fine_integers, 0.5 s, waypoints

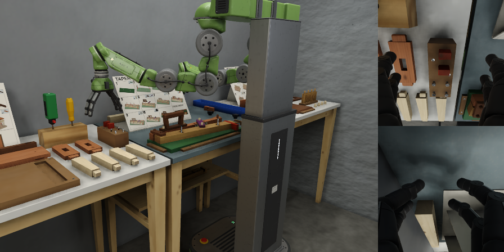R 620 -69 43, 0 34 -94, -100 0 0, 47, tips 18 -31 147, 18 31 147, -18 19 148, -18 -55 147. L 409 528 138, 0 0 -100, 0 -100 0, 126, tips 18 74 147, 18 -74 147, -18 -74 147, -18 74 147. Base. Camera -790 1138 436, 70 -66 -27, -69 -73 1
62036,-6929,4268,-20312,20350,3596,4661,1829,-3123,14651,1842,3138,14698,-1842,1918,14805,-1842,-5467,14724,40935,52840,13801,31382,-1,-33,12610,1842,7399,14658,1842,-7407,14654,-1842,-7407,14654,-1842,7407,14654,0,0,0

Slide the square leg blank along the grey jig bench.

62154,-5378,3632,-20312,20349,3596,4651,1828,-3151,14647,1842,3143,14693,-1842,996,14633,-1842,-6473,14690,40929,52836,13792,31392,-1,-31,12610,1842,7400,14657,1842,-7408,14653,-1842,-7408,14653,-1842,7407,14654,1,6,-2
